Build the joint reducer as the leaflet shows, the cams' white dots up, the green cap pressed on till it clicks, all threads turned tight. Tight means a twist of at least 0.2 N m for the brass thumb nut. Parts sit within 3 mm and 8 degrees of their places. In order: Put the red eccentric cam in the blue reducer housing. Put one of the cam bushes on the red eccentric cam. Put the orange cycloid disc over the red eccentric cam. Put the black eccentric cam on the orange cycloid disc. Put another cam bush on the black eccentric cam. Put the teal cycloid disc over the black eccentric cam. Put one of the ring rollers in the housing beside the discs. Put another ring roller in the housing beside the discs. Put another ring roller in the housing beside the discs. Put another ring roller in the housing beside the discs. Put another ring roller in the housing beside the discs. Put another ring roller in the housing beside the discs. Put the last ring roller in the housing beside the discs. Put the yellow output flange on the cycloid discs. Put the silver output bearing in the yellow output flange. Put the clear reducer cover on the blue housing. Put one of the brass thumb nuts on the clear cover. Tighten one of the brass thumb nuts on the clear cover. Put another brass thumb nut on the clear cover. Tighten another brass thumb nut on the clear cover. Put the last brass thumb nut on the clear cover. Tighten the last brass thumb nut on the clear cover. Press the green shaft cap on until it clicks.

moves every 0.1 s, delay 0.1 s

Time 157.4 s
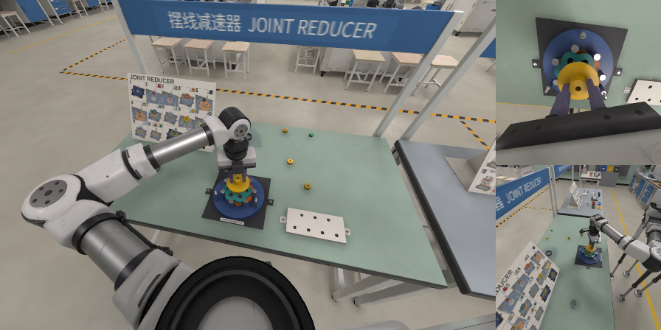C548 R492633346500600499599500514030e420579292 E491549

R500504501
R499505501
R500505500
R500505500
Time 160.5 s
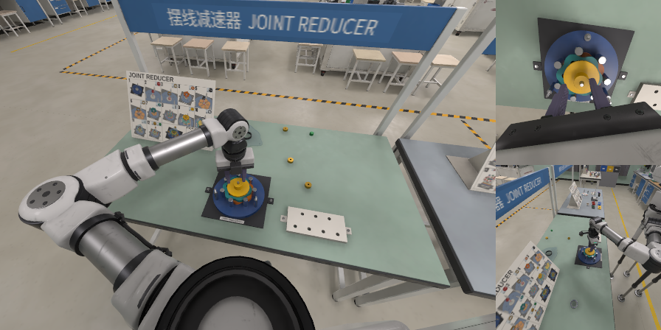C548 R488633348500600500599500517040e419578290 E491549

R459501516500488500500
R452506519500486500500
R450509519500485500500
R450510519500485500500
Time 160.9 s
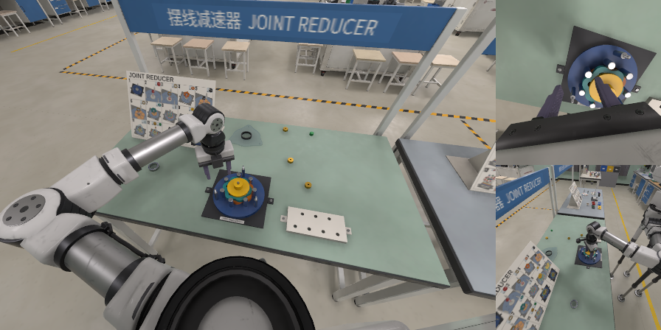C548 R472634354500600500594500533061e416578285 E491549

R450510519500485500500
R450510519500485501500
R449510519501485501500
R449510520501485501500e499507497
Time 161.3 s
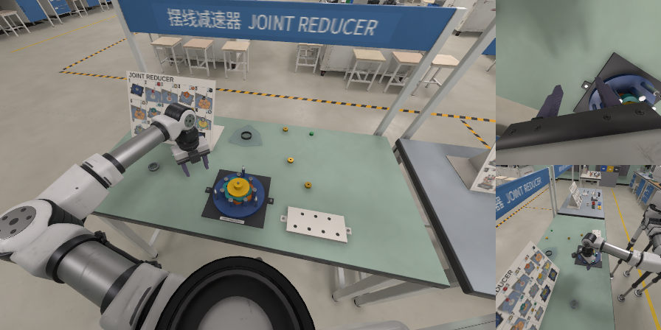C548 R448639362500600499583500555061e414580279 E491549

R450509520501485500500e501509502
R450509520500485500500
R450509520500485501500
R451510520501485501500
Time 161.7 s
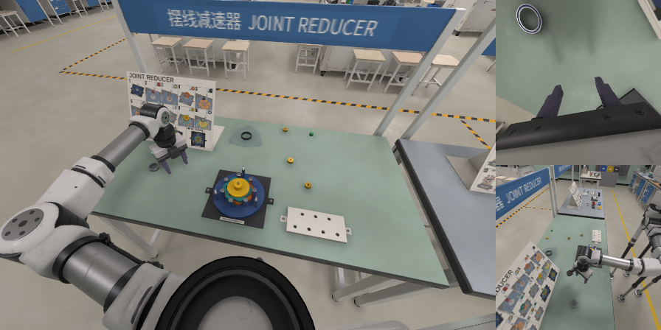C548 R427644370500600499569500572061e415583282 E491549

R450509520501485500500
R450509520501485500500
R453510519501486501500
R464511515501489501500
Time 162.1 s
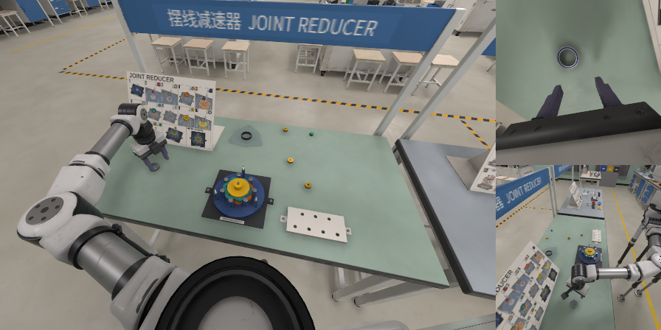C548 R408648377501600500554500584061e417584287 E491549

R477511510500492501500
R489508505
hold
R500500501
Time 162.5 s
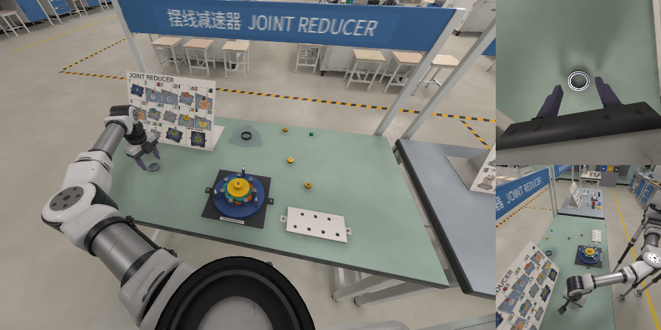C548 R400652380500600499546501589061e421586293 E491549

hold
hold
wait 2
R500506500
R500512501
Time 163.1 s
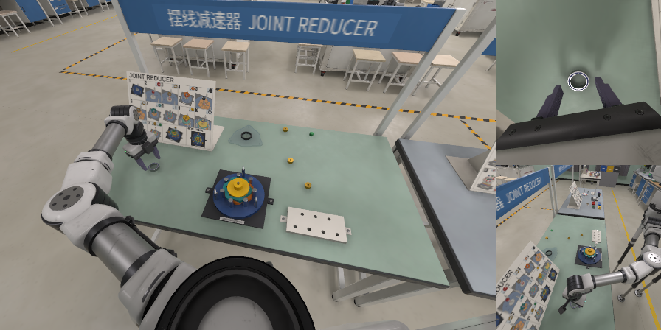C548 R400652381500600500546500589061e421586293 E491549

R500515501
R501513500
R501509499
R500503500
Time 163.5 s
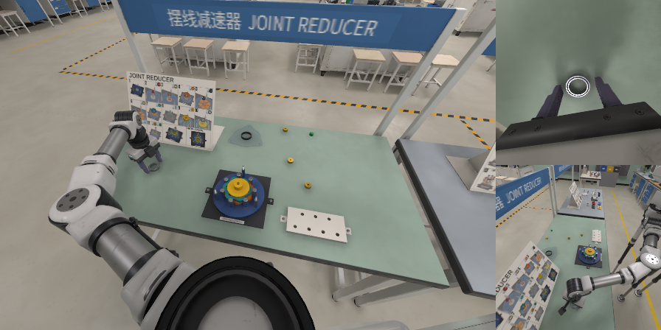C548 R400657381500600499546501589061e421588294 E491549

hold
R500499500501500500460
R500500500501500500460
R500500500500500500460
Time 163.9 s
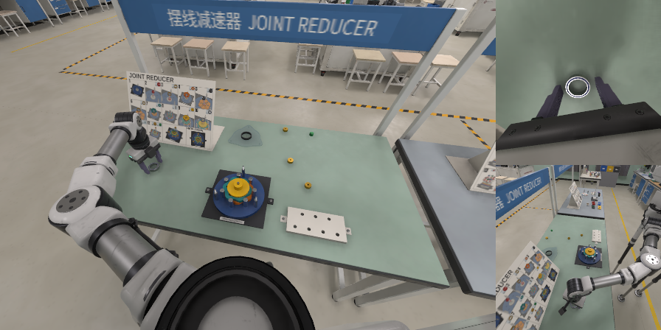C548 R400658381500600500546500589061e421589293 E491549

hold
hold
R500500500500500500460
R500500500500500500490
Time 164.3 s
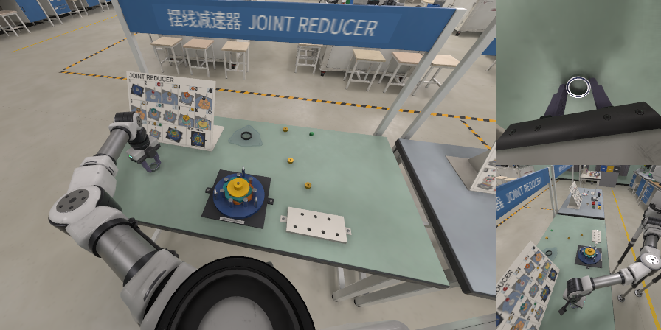C548 R400658381500600500546500589043e421589294 E491549

R500500500500500500490
R500500500500500500490
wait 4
R503493498500501499500
R508486496500502499500
R519484492500506500500
R532487489500510500500
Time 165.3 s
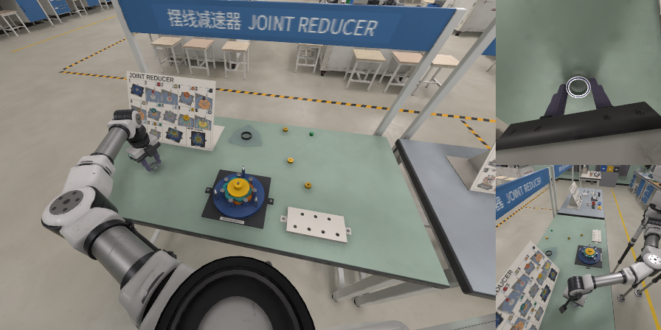C548 R402654380500600500548500588043e420588292 E491549

R541488485500512500500
R546488482499514500500
R549488481498515499500e493497484
R550488481498515498500e495500488
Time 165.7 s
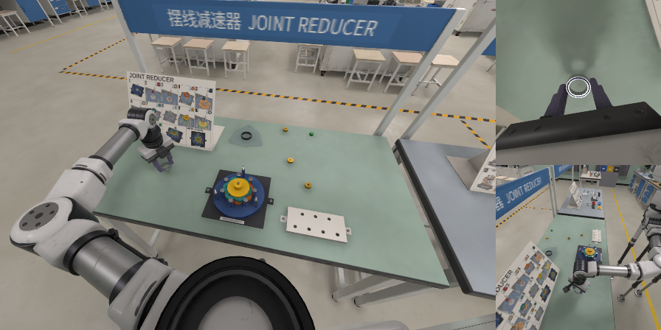C548 R422648373500600500566500575043e415585283 E491549

R549488481498514498500
R549488481497514498500
R549488481497515497500
R550487482497515497500
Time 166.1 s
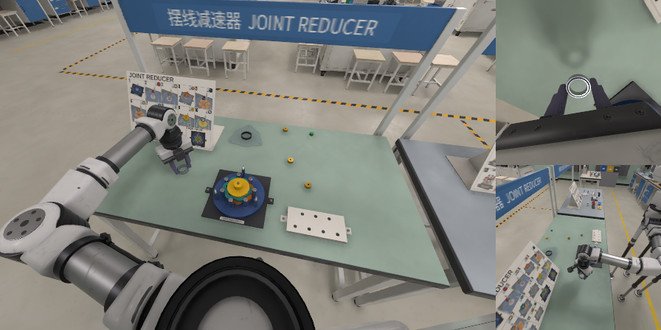C548 R443642365502600497580500560043e414583281 E491549

R550487482497515498500
R550487482496515498500
R550488482496515498500
R549488482497515498500
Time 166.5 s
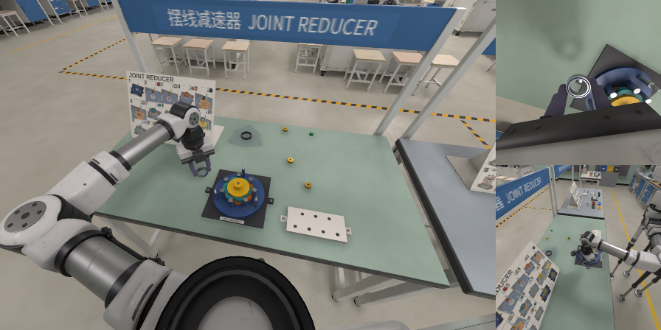C548 R464637357504600492591500542043e416580284 E491549

R549487482497515499500
R549488482496514499500
R546492483496513499500
R540497485497512499500
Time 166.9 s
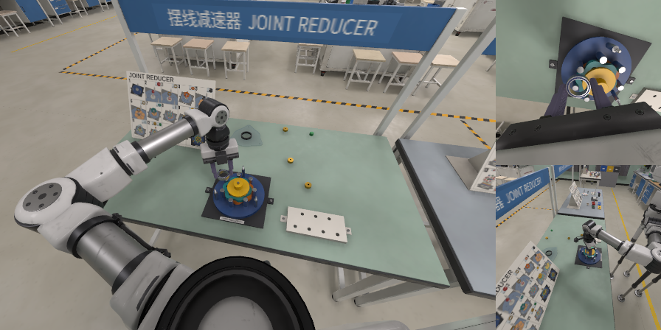C548 R484632350503599487598500522043e420578293 E491549

R527504489498509499500
R515509494
R506508498500502500500
hold
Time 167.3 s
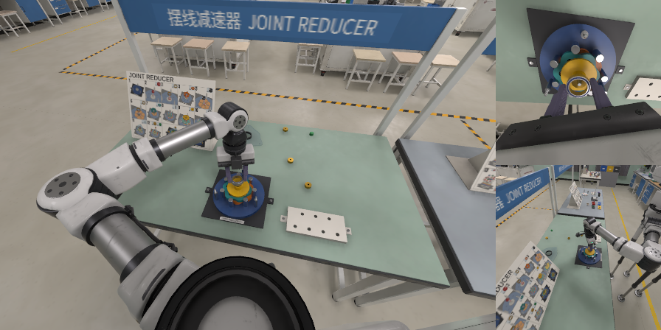C548 R492634347502599485599500514043e422579297 E491549

hold
R500499500
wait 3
R500501500
R500503500500500499500
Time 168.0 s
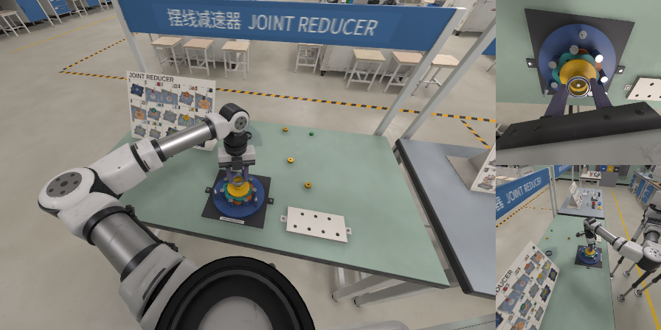C548 R492635347502599485599500513043e423579297 E491549

R500504500
R499504500e499508498
R500503499e498505498
R500502498501500500500
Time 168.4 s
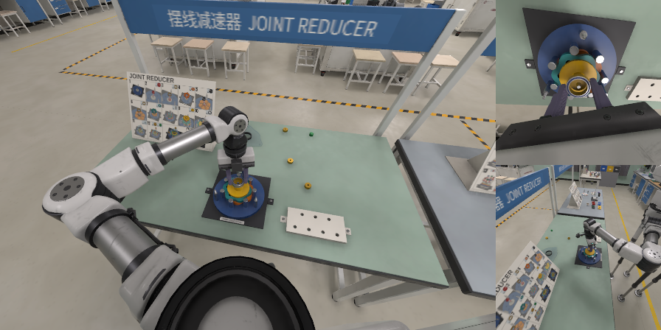C548 R492637347503599485599499513043e422582296 E491549

R500501498
R500500500
R500503500502499500500
R500504500506500501500
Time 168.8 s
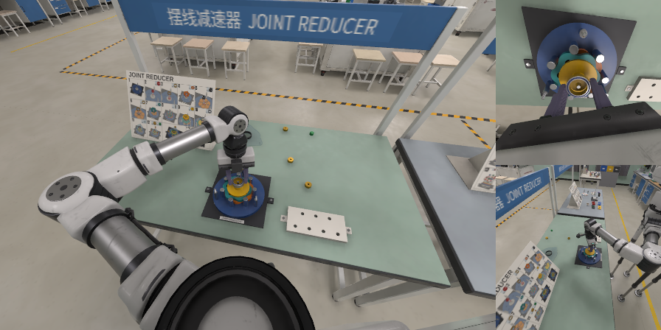C548 R492636346503599486599499513043e422581296 E491549

R500503500508500501500
R500503500509500501500
R500504500507500501500
R500505500505500501500
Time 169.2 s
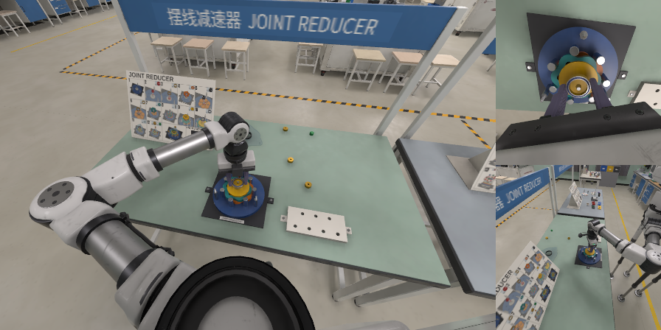C548 R492638346501600498599499513043e420581292 E491549

R500505500
R500504500
R500504500
R500504500
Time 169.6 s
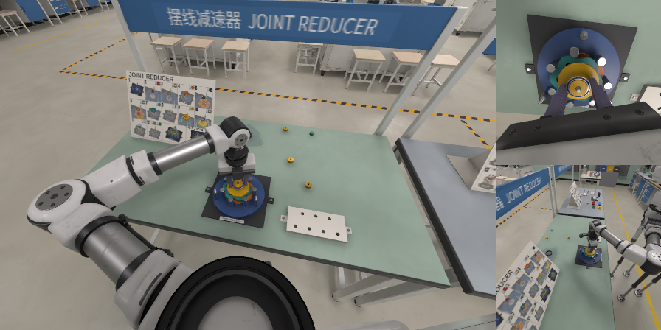C548 R492640346500600500599499513043e420582292 E491549

R500504500
hold
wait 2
R500500500500500500510
R500500500500500500509
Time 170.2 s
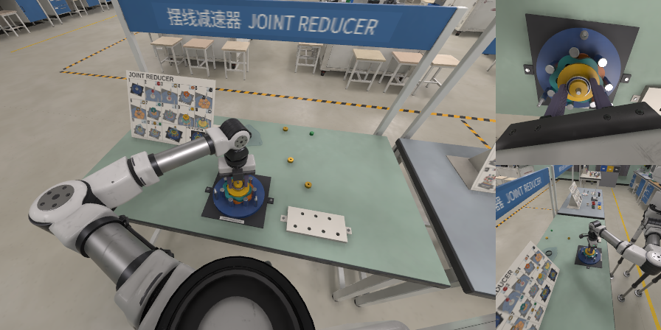C548 R492641347500600500599499513043e420582292 E491549

hold
hold
hold
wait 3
R500491500
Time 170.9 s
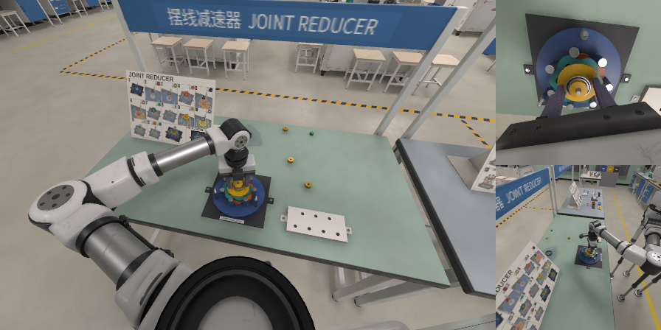C548 R492641347500600500599499513052e420582292 E491549

R500481500
R500476500
R500478500
R500487500499500500500
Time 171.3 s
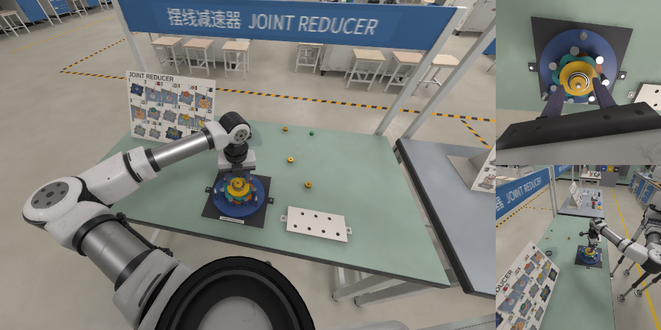C548 R492633347500600501599500513052e420578292 E491549

hold
hold
R500500500
B501496500
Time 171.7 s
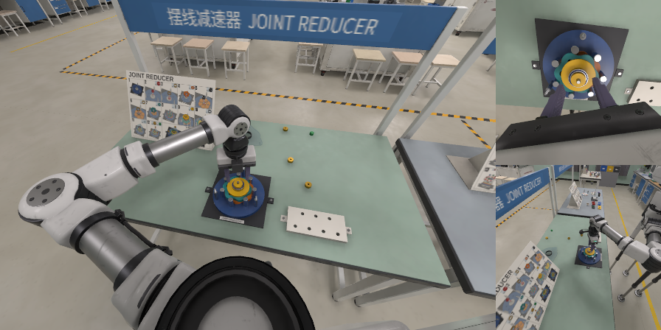C548 R492631346500600500599500513052e420577292 E491549

B503491500
B505484500
B506478500
B507473500
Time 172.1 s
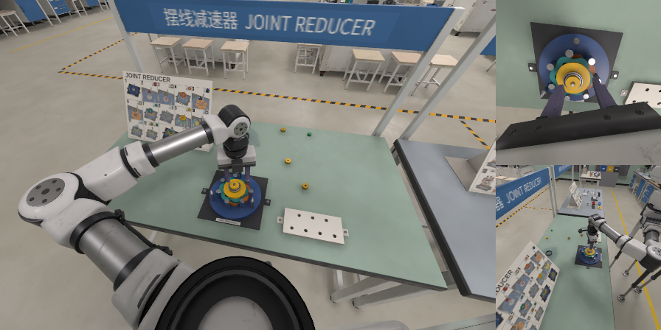C548 R492631346501600500599499513052e420577292 E491549

B509468500
B511464500
B511461500
B512459499
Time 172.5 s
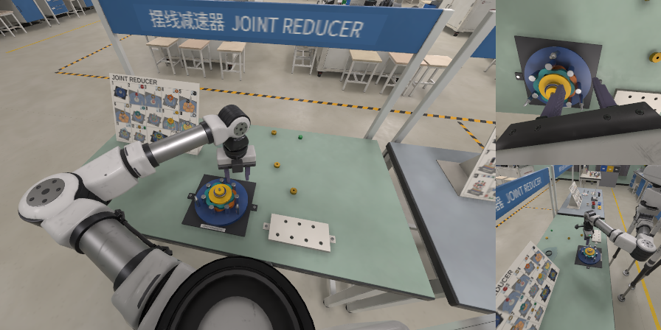C548 R492631346500600500599500513052e420577292 E491549

B512457499
B512457500
B512459500
B511461500
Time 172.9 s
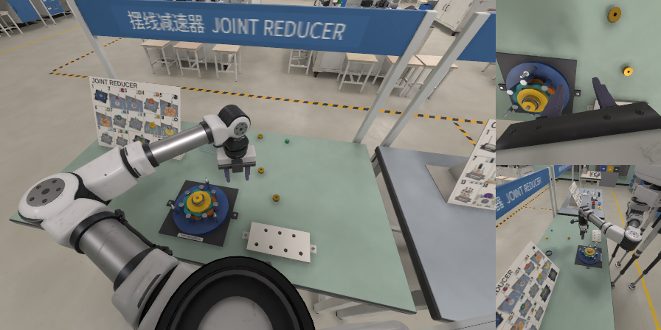C548 R492631346500600500599500513052e420577292 E491549

B510463500
B509467500
B508472500
B507477500
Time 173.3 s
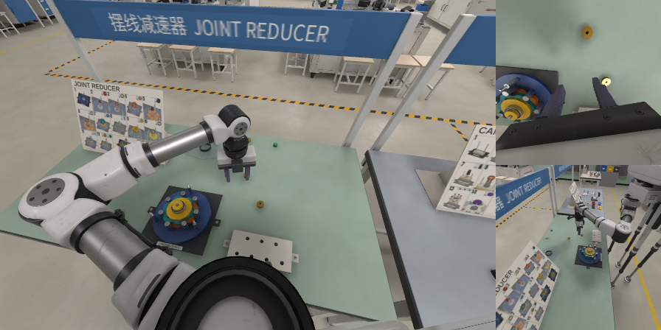C548 R492631346500600500599500513052e418577292 E491549

B505483500
B503489500
hold
hold
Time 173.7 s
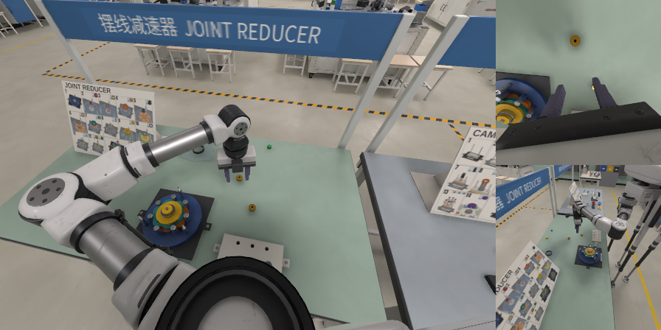C548 R492631346500600500599500513052e420577292 E491549

hold
R498494502
R496490506500498500500
R489493514500496500500
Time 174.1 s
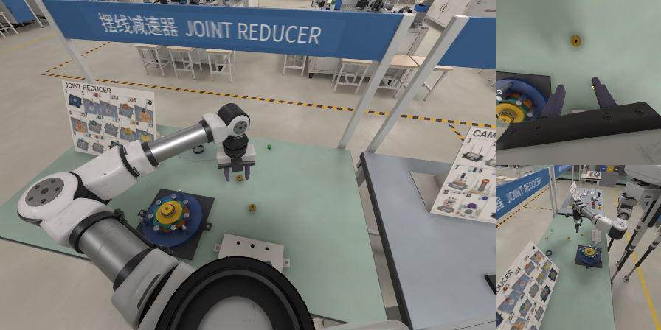C548 R491630347500600500599500514052e420577292 E491549

R483501522500494500519
R476508530500491500500
R471512537500489500500
R468513540500488500500
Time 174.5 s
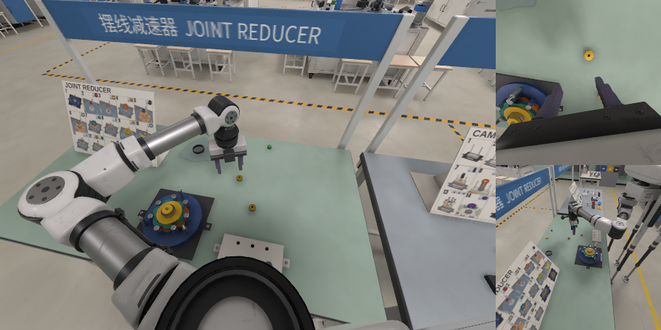C548 R481631359501600499596500526071e420577293 E491549

R468513540501488500500
R468513540501488501500
R469512540501488501500
R469512540501488500500
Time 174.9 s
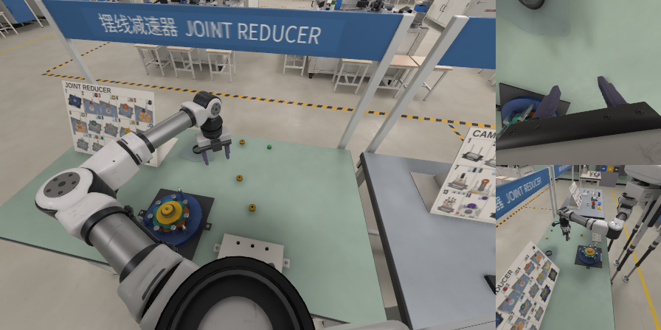C548 R469636374500600499591500541071e422578296 E491549

R468513540501489500500
R468513540501489500500
R469512540501488501500
R469512540501488501500
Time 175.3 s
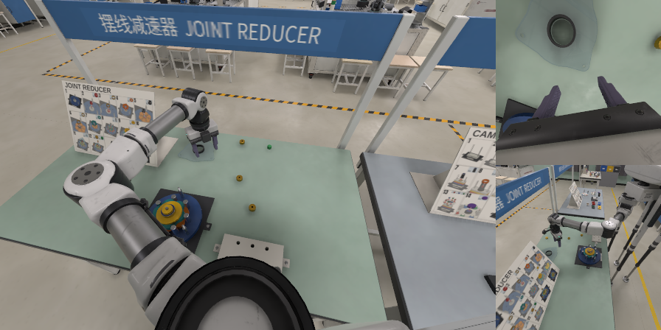C548 R456642390501600499583500555071e427581304 E491549

R471513538501489500500
R477514530501491500500
R485513520501494501500
R493507510
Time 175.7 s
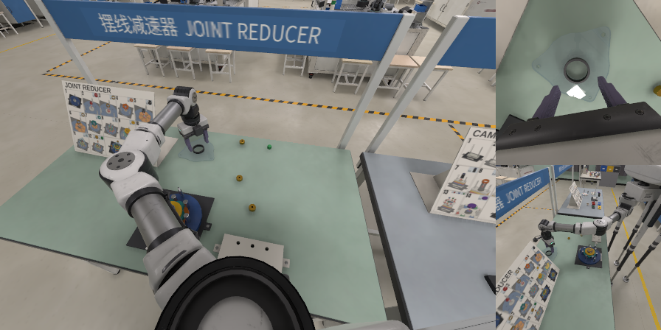C548 R445648404501600499574500567071e437583314 E491549

hold
R500500501
R500500500
hold
hold
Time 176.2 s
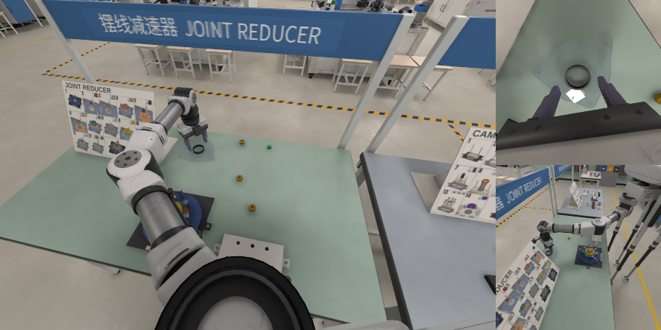C548 R444649405500600500574500568071e439584315 E491549

hold
R498507502
R497515503
R498518502
R499515501
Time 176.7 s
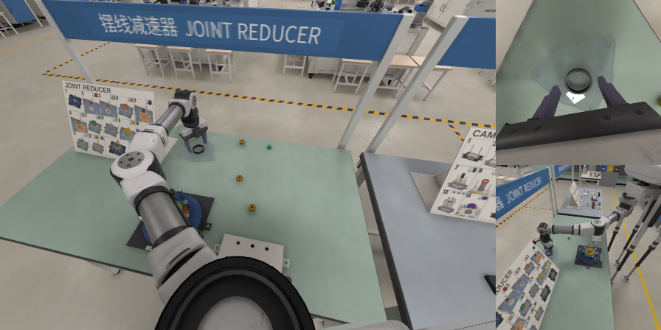C548 R443654406500600500574500568071e440586316 E491549

R500509500
hold
hold
R500500500500500499460
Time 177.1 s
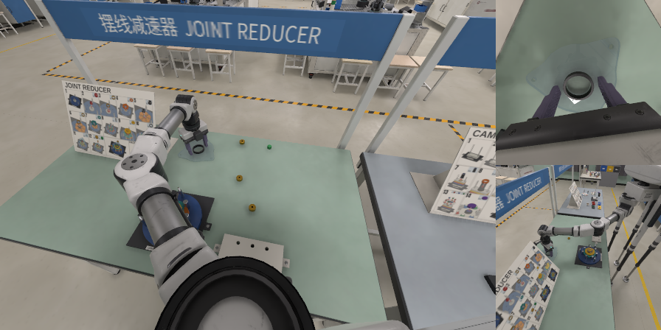C548 R443656406500600500574500568071e440587316 E491549

R500500500500500499460
R500500500500500500460
hold
R500500500500500500460
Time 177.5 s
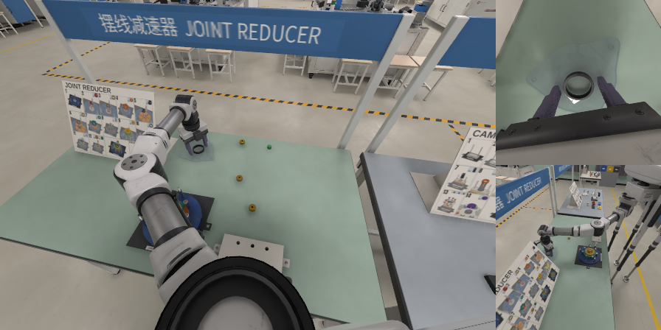C548 R443656406500600500574500568055e440587316 E491549

R500500500500500500460
R500500500500500500490
R500500500500500500490
R500500500500500500490
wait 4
R500491497
R499482492
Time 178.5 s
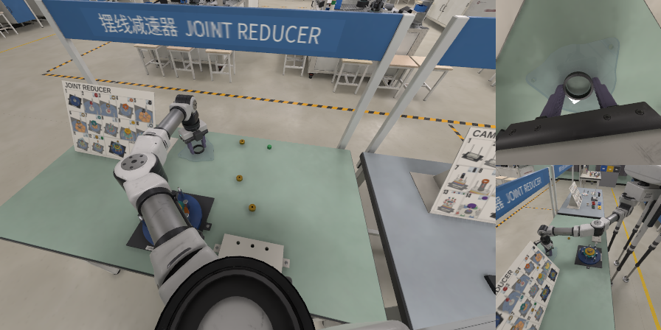C548 R443655406500600500574500568052e440587316 E491549

R498476480
R497476468e470493472
R496476458499501500500e466492463
R496475453
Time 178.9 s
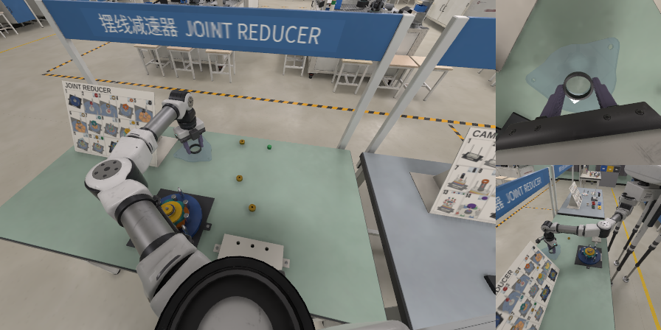C548 R442647396500600501574500568052e432584309 E491549

R496474450499501500500
R496474451
R496476452499501499500
R496479453499501499500
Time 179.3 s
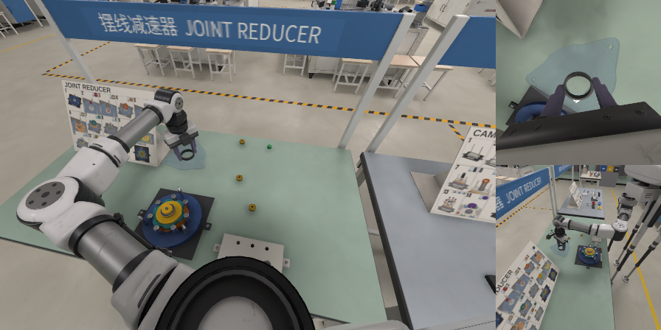C548 R441634374500600501575500566052e417577287 E491549

R496485451499501500500
R496491448499501500500
R495496446e486503451
R495497445499501499500
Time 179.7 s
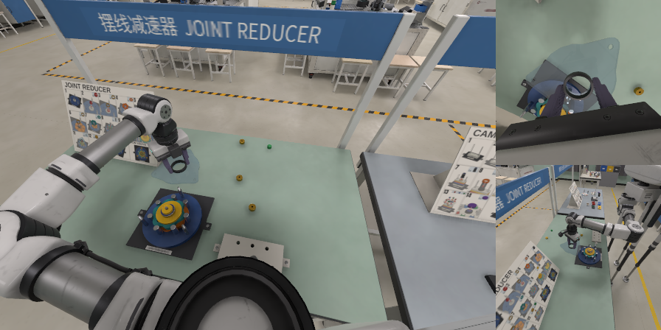C548 R439629352500600500575500566052e410576267 E491549

R496498445499502499500
R496500445
R496501448
R496502455500501500500
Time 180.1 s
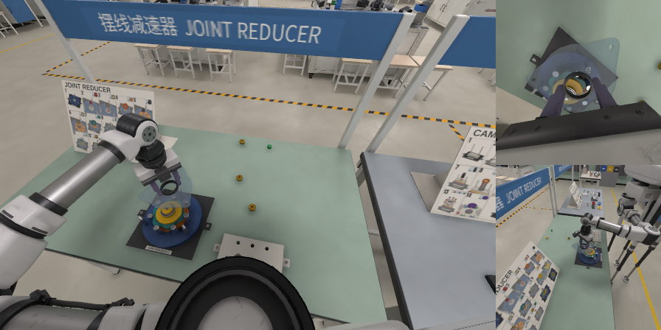C548 R438629332500600500577500564052e408576250 E491549

R497507470
R498511484
R499509494
hold
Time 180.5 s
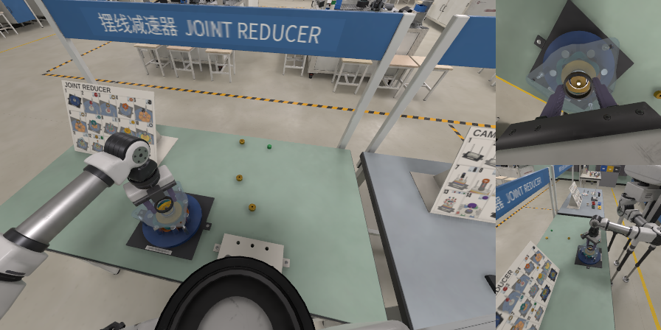C548 R437632321500600500577500564052e409578235 E491549

hold
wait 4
R501501500
R501503500500500499500
R501504501499501498500
